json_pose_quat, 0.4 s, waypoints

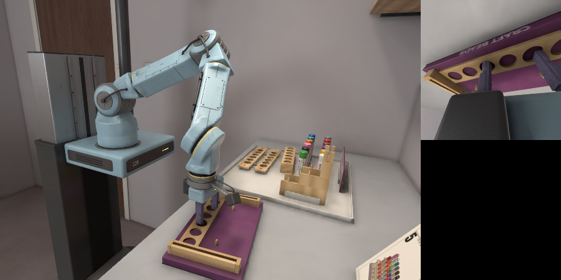R 537 -219 30, 1 -2 -100, 6 100 -2, 66. Base. Camera 773 -691 382, -40 87 -28, 90 43 4
{"arm": {"position": [0.537, -0.219, 0.030], "rotation": [0.004, 0.029, 1.000, -0.008], "gripper": 0.066}, "base": [0.000, 0.000, 0.000]}

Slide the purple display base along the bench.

{"arm": {"position": [0.539, -0.211, 0.027], "rotation": [0.002, 0.039, 0.999, -0.001], "gripper": 0.068}}
